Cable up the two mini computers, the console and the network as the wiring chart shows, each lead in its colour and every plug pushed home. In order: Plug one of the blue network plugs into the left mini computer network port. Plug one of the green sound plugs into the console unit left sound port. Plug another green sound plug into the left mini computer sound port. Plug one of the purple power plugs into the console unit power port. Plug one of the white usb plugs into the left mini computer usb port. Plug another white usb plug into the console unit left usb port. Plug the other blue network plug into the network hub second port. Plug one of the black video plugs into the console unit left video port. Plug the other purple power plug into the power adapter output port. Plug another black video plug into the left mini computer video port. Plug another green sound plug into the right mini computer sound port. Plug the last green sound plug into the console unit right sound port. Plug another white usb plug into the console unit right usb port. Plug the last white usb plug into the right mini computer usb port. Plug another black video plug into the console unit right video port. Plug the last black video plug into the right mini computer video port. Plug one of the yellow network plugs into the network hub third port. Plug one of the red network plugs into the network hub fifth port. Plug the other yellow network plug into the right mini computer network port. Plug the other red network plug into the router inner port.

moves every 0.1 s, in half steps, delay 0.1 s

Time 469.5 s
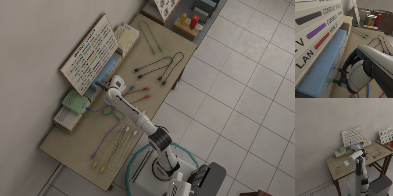C571 R461981436457589518556511582000t524552654i526579656m509564589r486561580l469559572e539883325

R489498509490498507500i506475483
R488498507489502506500
R488498507490504505500
R486498506493506504500
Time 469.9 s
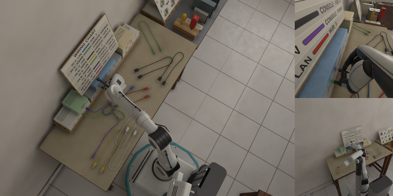C571 R460981437454588511556519580000t523553654i526579656m509564589r486561580l469559573e539884327

R486498506496506502500
R486498506499506499500
R489498503499506499500
R489498503500506500500
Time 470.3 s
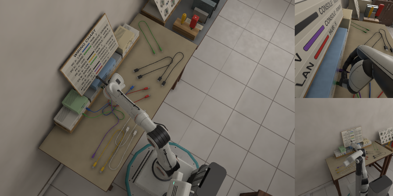C571 R459980438454588511560522577000t522553654i526580656m509564589r486561580l469559573e537885329

R487500505500504500500
R485498505501504499500
Rt507526485i506475483m500500499
hold
